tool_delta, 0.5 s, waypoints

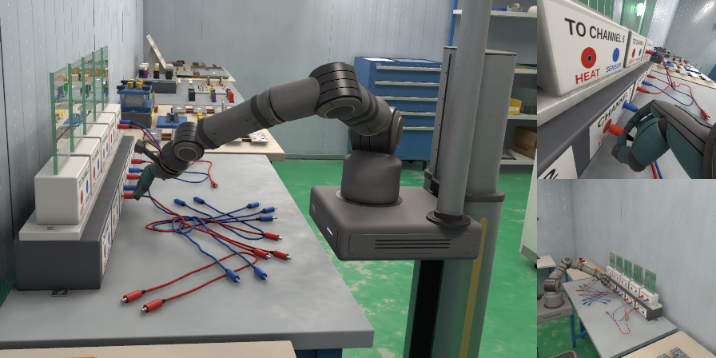R -277 405 1280, -53 84 -11, -19 0 98, 2, tips 17 29 90, 15 50 92, 6 38 52. Base. Camera 439, 1 26 97, 100 -5 0

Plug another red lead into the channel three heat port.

R507498504531501522498t501512493i503489494m500500500 B500500500
